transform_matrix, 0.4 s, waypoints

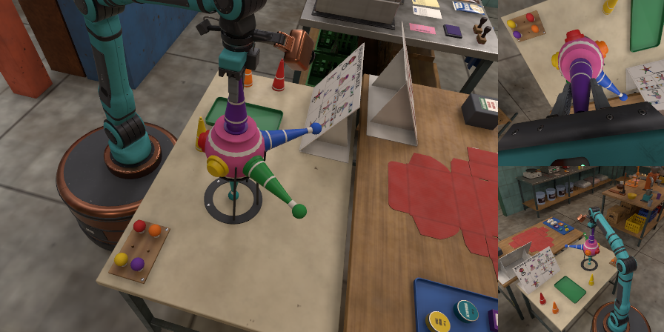R 382 -539 450, 0 0 -100, 59 81 0, 34. Base. Camera 179 -1126 928, 25 59 -77, 94 -33 6
matrix: -0.810 0.587 0.004 0.382 0.587 0.810 0.001 -0.539 -0.003 0.003 -1.000 0.450; gripper: 0.034
base: 0.000 0.000 0.000

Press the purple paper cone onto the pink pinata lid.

matrix: -0.810 0.587 0.005 0.382 0.587 0.810 0.001 -0.540 -0.004 0.004 -1.000 0.427; gripper: 0.000
